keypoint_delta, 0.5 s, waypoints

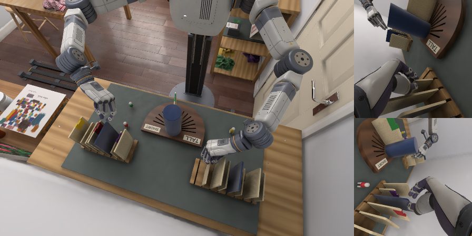R -283 591 305, -11 78 -61, 96 -6 -26, 16, tips 15 32 125, 23 62 126, 7 62 125, -10 40 67, -21 39 60. L 126 701 160, -20 86 -46, 94 4 -33, 2, tips 15 -36 125, 24 -53 126, 6 -53 126, -10 -40 66, -21 -39 60. Base. Camera 1678, -1 89 45, 100 1 0

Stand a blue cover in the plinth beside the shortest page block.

R500500500495501500504500498t500500500i500500500m500500500r500500500l501500500 L500488499495500502504501499t502481493i498509496m500508495r500500495l501499495 B500500500
